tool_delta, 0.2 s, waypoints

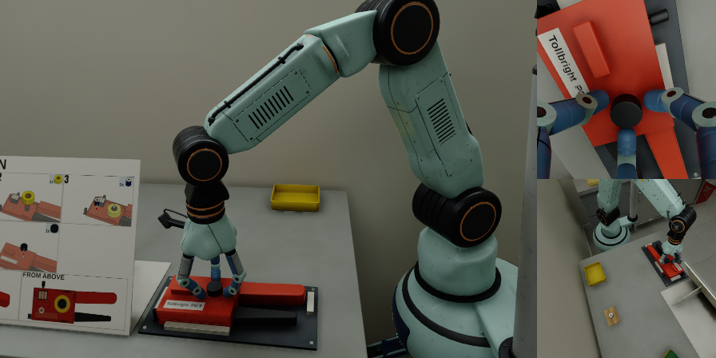R -108 452 492, -1 100 1, 82 0 57, 35, tips 0 -26 147, 22 13 147, -22 13 147. Camera 508, -1 44 90, 100 3 0

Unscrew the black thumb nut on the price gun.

R500500500500500505501i500500500m500500500
